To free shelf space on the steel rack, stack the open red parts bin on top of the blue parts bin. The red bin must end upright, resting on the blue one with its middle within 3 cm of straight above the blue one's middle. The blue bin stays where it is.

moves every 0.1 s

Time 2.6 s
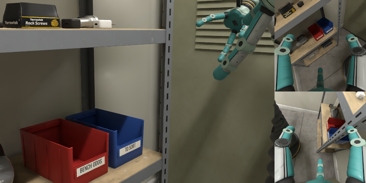C512 R567511487438558447448520583142t500418647i571541647m429541647e644531501 L531501366457554572580486558142t500582647i571459647m429459647e562501261

R501499499 L501499499
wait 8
R500497498t500501500i499500500m501500500
R497494493500498498500t500509500i492496500m508496500
R491489485501497496500t500512500i490494500m510494500
R484483475501494493500t500511500i491494500m509494500
R477478465501492490500t500508499i491495499m509495499
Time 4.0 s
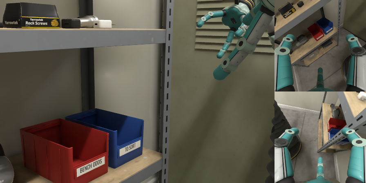C512 R565510485440560446447521582127t500428647i562536647m438536647e640529505 L531501366457554572580486558142t500582647i571459647m429459647e562501261

R471473453501490486500t500506500i491495500m509495500
R467471444501489482500t500505500i491495500m509495500
R464472435501489479500t500506500i490494500m510494500
R463477431501490476500t500507500i490494500m510494500
R464488431498492477500t500508500i490494500m510494500
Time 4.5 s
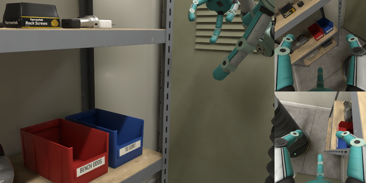C512 R552500464465572440442533574095t500440647i546527647m454527647e616509518 L531501366457554572580486558142t500582647i571459647m429459647e562501261

R468500435495495478500t500508500i490494497m510494497
R472512442491498482500t500508500i490494494m510494494
R476521448487501485500t500508500i490494491m510494491
R478528453484504488500t500509499i495497494m505497494
R479533458483507489500t500512494i497499496m502499496
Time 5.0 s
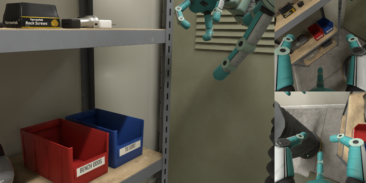C512 R541504442485572432450554568063t500453647i531518639m469518639e602487522 L531501366457554572580486558142t500582647i571459647m429459647e562501261

R480537464482511490500t500512490
R481540469481514491500t500507499i493496496m507496496
R482543477481518491500t500499501i500500499m500500499
R483546483481521492500t500501497i501500500m499500500
R484550492482525491500t500506496i496497499m505497499e506512501
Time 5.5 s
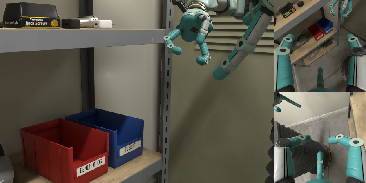C512 R533519430481556420469574559053t500463641i529517636m471517636e599484522 L531501366457554572580486558142t500582647i571459647m429459647e562501261

R486554499483529491500t500501498i502501501m499501501e510516501
R489556508485532491500t500499499e517522501
R492556515486533491500t500498498e518522500
R496554520486534491500m498501500
R499552524487534491500
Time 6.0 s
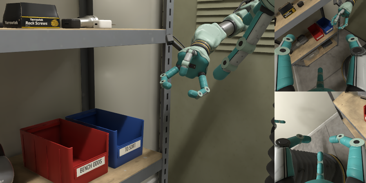C512 R528540432455543422501588548054t500465637i530518637m470517637e605492522 L531501366457554572580486558142t500582647i571459647m429459647e562501261

R501549526487534491500
R502545528487534492500
R501543528488535492500
R499541527488535492500
R494540524489535492500
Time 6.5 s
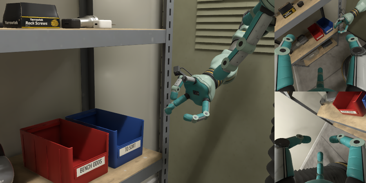C512 R527556442431538439526592528054t500465636i531518637m470518637e610498521 L531501366457554572580486558142t500582647i571459647m429459647e562501261

R490540521489535491500
R483540516490535490500
R477540510491535489500
R470538503492534489500
R465535497494533488500
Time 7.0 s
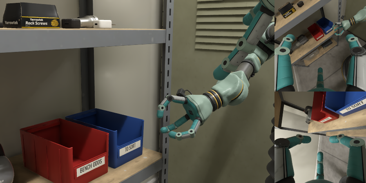C512 R521571450413540470543590499054t500465636i531518637m470518637e613519514 L531501366457554572580486558142t500582647i571459647m429459647e562501261

R462529491496531487500
R460523486497529487500
R459516482499527486500
R459510479501525486500
R459504478502524486500
